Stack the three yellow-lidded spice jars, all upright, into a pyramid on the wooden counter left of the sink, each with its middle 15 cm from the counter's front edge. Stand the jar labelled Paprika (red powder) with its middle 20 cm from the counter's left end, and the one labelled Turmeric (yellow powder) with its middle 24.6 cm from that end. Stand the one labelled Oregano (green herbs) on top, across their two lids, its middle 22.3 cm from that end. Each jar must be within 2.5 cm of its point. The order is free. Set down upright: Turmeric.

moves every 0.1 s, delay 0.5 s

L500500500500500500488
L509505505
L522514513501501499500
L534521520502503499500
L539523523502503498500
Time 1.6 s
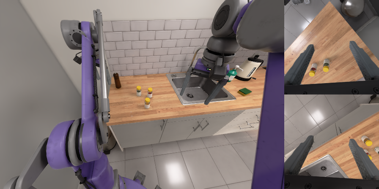C545 R550570314500600500415500552080e542562235 L443586364500600500414500552080e463559271

L541524525502503498500
L541525525502504498500
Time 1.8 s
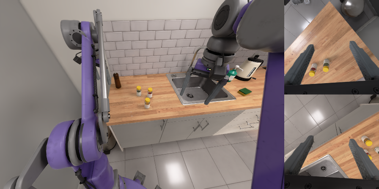C545 R550570314500600500415500552080e542562236 L444587364500600500414500552070e463559271

L541526525503504498500
L541525524503503498500
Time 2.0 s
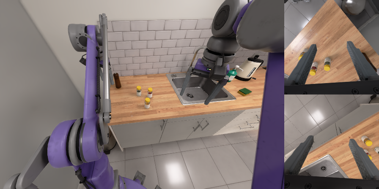C545 R550570314500600500415500552080e542562235 L449590367501600501415500553068e464559271

L542525524502503498500
L541525525502504498500
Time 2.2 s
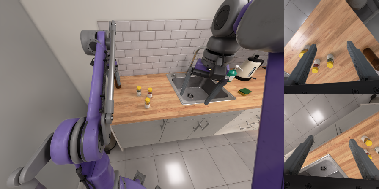C545 R550570314500600500415500552080e542562235 L458595372502600502416500555068e464559272

L541525525503504498500
L541525524503503498500
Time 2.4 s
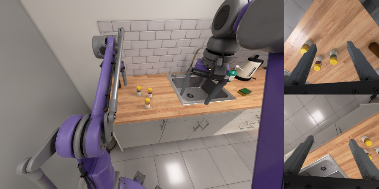C545 R550570314500600500415500552080e542562235 L469602379503600504418500558068e466561276

L541526524502503498500
L540526524502504498500
